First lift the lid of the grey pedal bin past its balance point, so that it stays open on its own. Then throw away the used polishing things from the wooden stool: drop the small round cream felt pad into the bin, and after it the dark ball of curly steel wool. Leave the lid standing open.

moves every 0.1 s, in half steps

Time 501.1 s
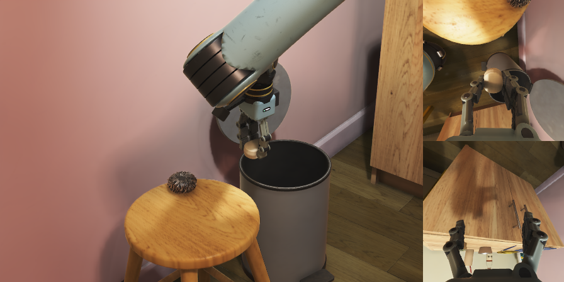C530 R701622574510587548402500520104e681625489 L515688560497599512446488583034e498603478

L550502607516500503500
L549510606516500503500
L548520604517500505500
L547534600517500505500
L545548594517500505500
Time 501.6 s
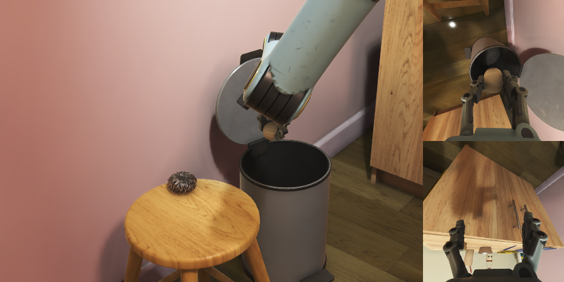C530 R701622574510587548402500520104e681625489 L527693586495597524447477581034e521620493

L538566582517500505500
L532582571517500505500
L525594557517500505500
L521598546517500505500
L513590529514500503500
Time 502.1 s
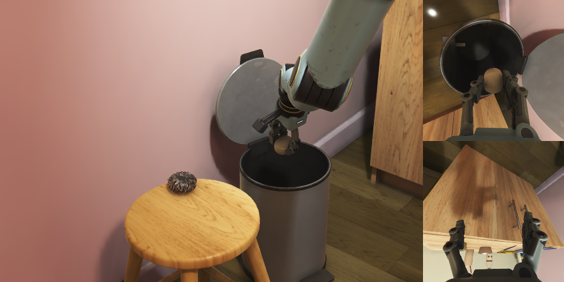C530 R701622574510587548402500520104e681625489 L535715601492593536448466578034e541624509

L507574519511500502530
L502546506507500502500
L500522500
hold
hold
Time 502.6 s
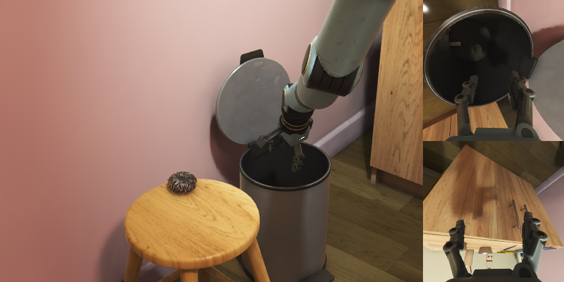C530 R701622574510587548402500520104e681625489 L536723603492591539448462577064e547622518

hold
hold
hold
hold
hold
L494470494496500501505
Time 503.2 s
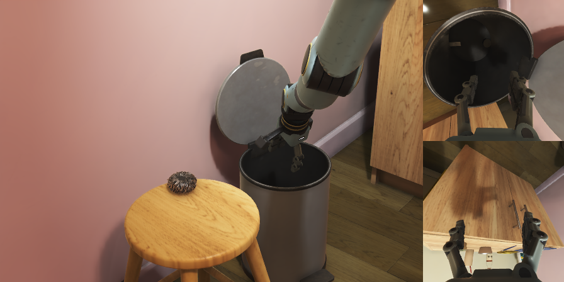C530 R701622574510587548402500520104e681625489 L535723603492591540448462577064e546622517

L490440489494498500512
L484410480489498500500
L481402471487500498508
L471398462487500498500
L462406454487500498506
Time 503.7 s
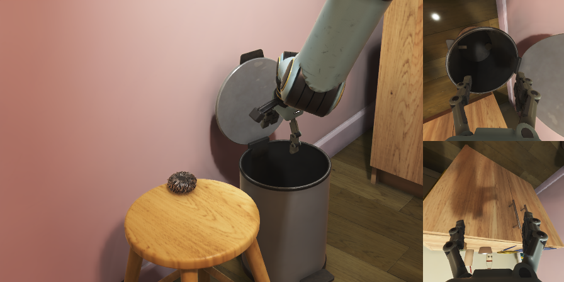C530 R701622574510587548402500520104e681625489 L531703597491594532448468579083e535624504

L450418446485500499500
L439430439484500497500
L430448430484500497500
L424462426484500497500
L419478423485500499500
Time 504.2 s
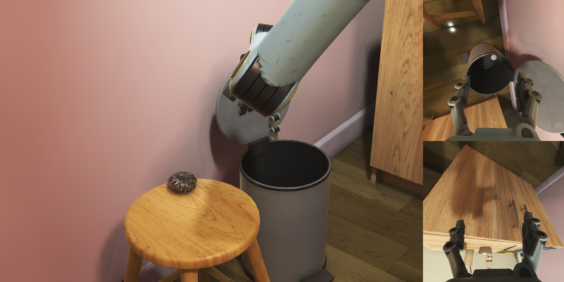C530 R701622574510587549402500520104e681625489 L516687582492598520447479582088e513615493

L416488422485500499500
L414498421485500499500
L414502423484500497500
L414502423484500497500
L416502422485500499500
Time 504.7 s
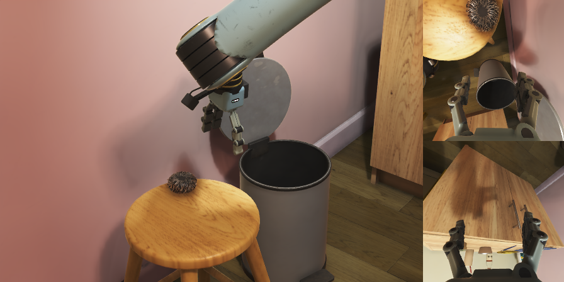C530 R701622574510587549402500520104e681625489 L495686563493599508447490584088e494598485

L416502422485500499500
L418504426485500499500
L428502437487500500500
L446502452489500500500
L471500472
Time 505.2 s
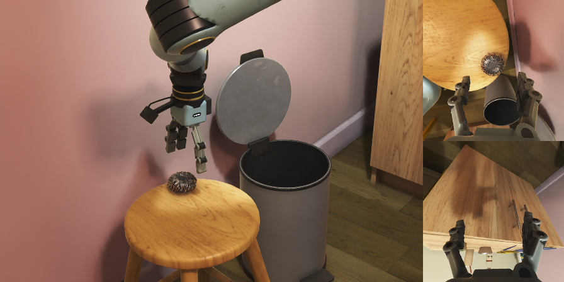C530 R701622574510587549402500520104e681625489 L478686548494600498447498585088e485584483

hold
L499498498
hold
hold
L493526498
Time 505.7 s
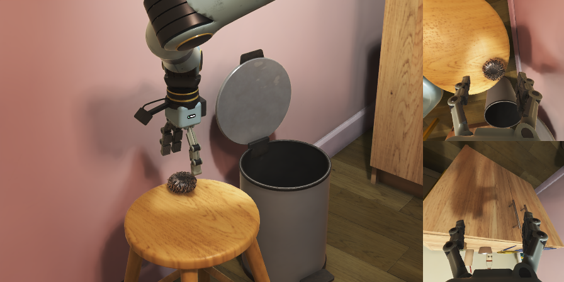C530 R701622574510587548402500520104e681625489 L475686545494600496447500585088e485583483

L489554498500498500495
L492568495
L495556498
L497534499
hold
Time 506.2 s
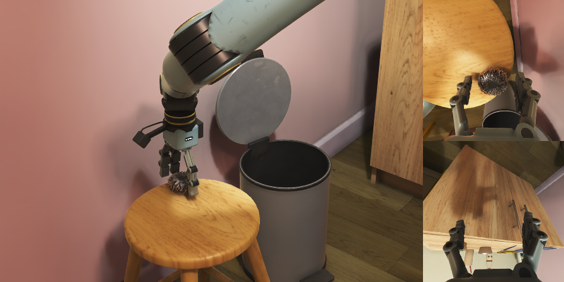C530 R701622574510587548402500520104e681625489 L473699544495600496446501584083e493597483

hold
L502498499501500502460
L500498500501500502460
L500500500500500500460
L499500498500500500468
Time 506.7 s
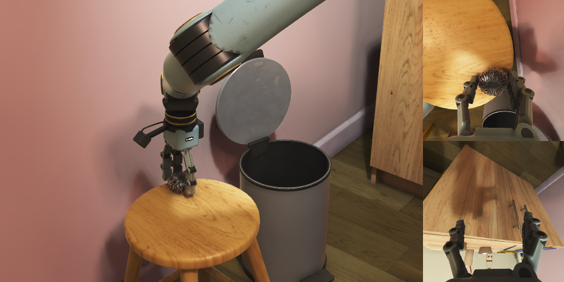C530 R701622574510587548402500520104e681625489 L473699545494600496446500584060e493597483

hold
hold
L500496500
L501480502
L503460501
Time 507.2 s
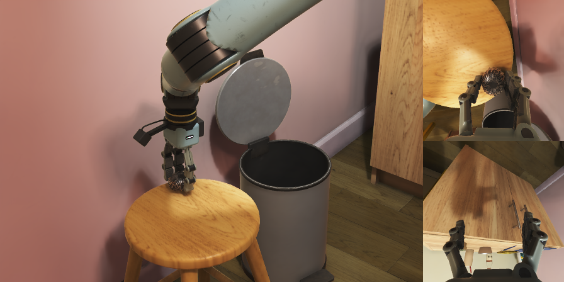C530 R701622574510587548402500520104e681625489 L473698544494600496446500584047e492596483

L503448501
L503450501
L503466501
hold
hold
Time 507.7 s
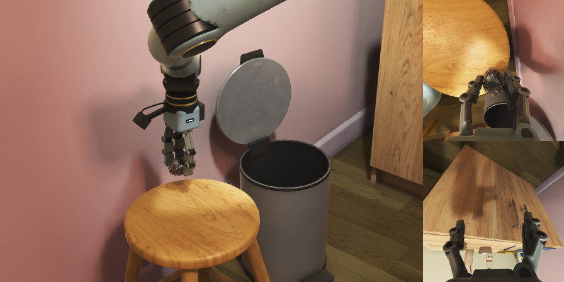C530 R701622574510587548402500520104e681625489 L474688545493600496446500584043e486585482

hold
L523500523504500499500
L549502546508500499500
L574502569513500500500
L583502576515500501500
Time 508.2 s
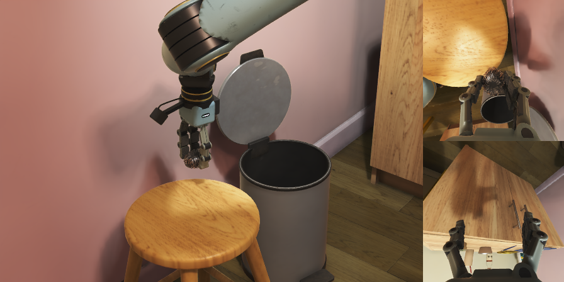C530 R701622574510587548402500520104e681625489 L484689554494600502446495584043e489592483

L588502583518502502500
L590502584518502502500
L588502583515500501500
L588502583515500501500
L588508583517500500500
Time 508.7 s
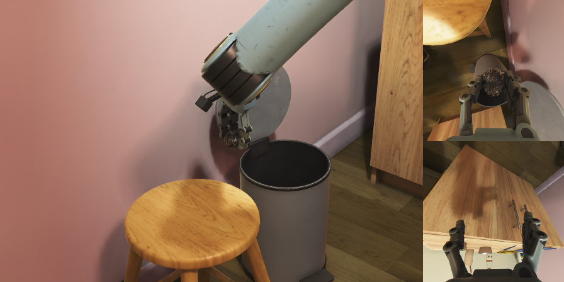C530 R701622574510587548402500520104e681625489 L506690575493599515447483583043e505609490

L587514581517500500500
L584526578517500500500
L581538575516502503500
L574558569516502503500
L568572563517500500500
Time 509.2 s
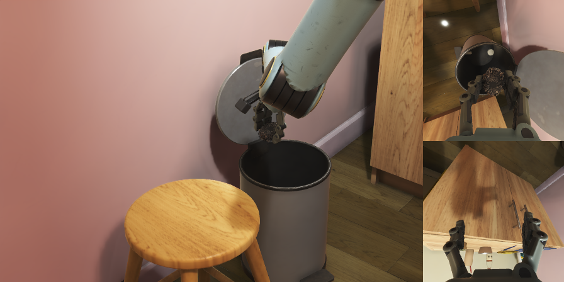C530 R701622574510587548402500520104e681625489 L526700594492596528448472580043e527622501

L555588552517500500500
L545594543517500500500
L532590529515500501500
L519576517511500502533
L506548506507500502500
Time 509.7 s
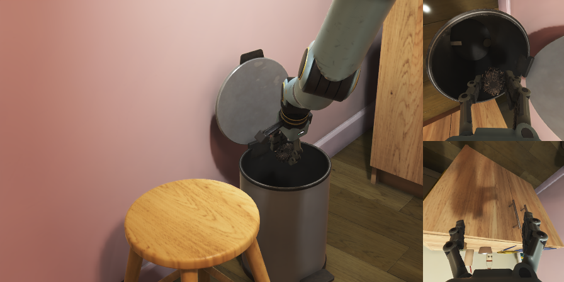C530 R701622574510587548402500520104e681625489 L536721603492592539448463577051e545623515

L500524500
hold
hold
hold
hold
hold
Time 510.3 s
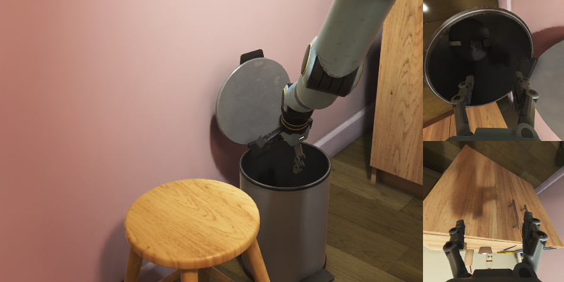C530 R701622574510587548402500520104e681625489 L535723603492591540448462577077e546622517

L497498499
hold
hold
hold
L501478496491500499500
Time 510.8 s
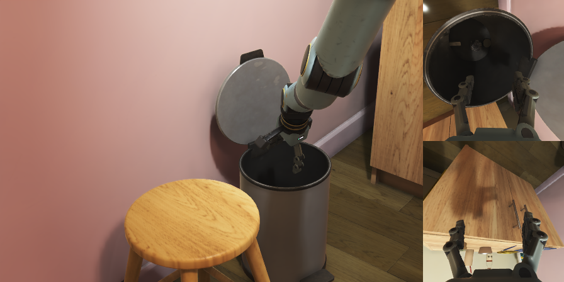C530 R701622574510587548402500520104e681625489 L535722603492592539448463577077e546622517

L503452490480500497503
L505430483471500496500
L508424474466500493518
L509422465465500491500
L511426460465500491519
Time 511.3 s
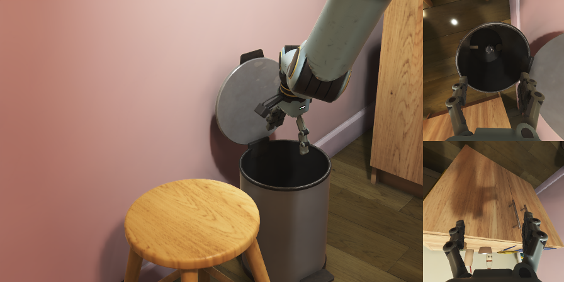C530 R701622574510587548402500520104e681625489 L537705597497599515446485583096e541622514

L509436461468502493500
L509448467475502494500
L505470479483500495500
hold
hold
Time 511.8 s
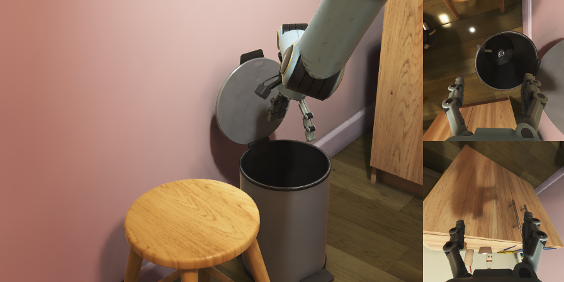C530 R701622574510587548402500520104e681625489 L538697592500600500446500584104e538621514

hold
hold
hold
hold
L502498499
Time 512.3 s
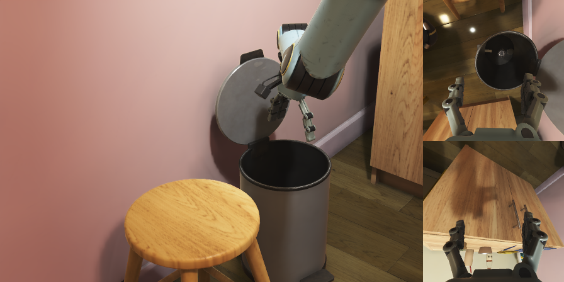C530 R701622574510587548402500520104e681625489 L538697592500600500446500584104e538621514

hold
hold
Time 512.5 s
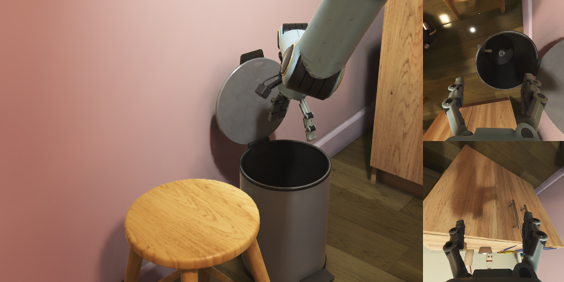C530 R701622574510587548402500520104e681625489 L538697592500600500446500584104e538621514

L500500500
hold
hold
hold
hold
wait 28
done
